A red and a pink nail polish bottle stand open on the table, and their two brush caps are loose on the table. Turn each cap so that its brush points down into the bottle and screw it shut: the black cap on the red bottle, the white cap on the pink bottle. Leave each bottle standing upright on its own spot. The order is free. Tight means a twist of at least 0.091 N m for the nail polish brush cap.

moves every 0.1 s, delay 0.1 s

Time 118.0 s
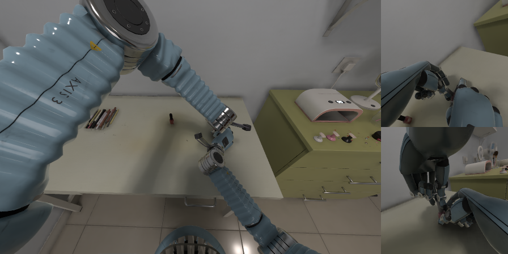C548 R533621353463564567584491554000t517573627i518608628m506564580r490564558l478563551e559614242 L533609356501600500504500400025t516432627i525390628m507391627r491438569l479439562e480515308

L500502497499473501500r500499502
hold
hold
Rt500517494i502478495
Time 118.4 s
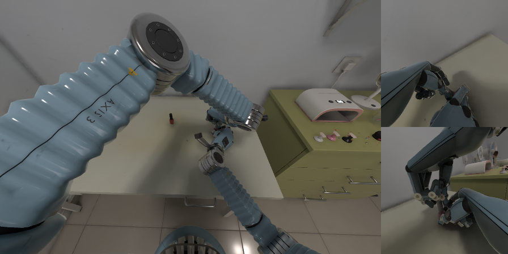C548 R533621353463564567584491554000t517573627i518608628m506564580r490564558l478563551e559614242 L533609355500600500536499407026t516432627i525390628m507391627r491437572l480439563e486520306

hold
hold
L500501500
hold
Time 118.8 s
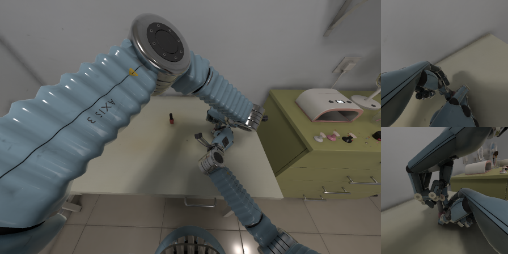C548 R533621353463564567584491554000t517573628i517608628m506564580r490564558l478563551e559614242 L533609355500600500535500406026t516432627i525390628m507391627r491437572l480439563e486520306

hold
hold
Lt500495501i500505500m500505500
Lt500494500
Li500505500m500505500
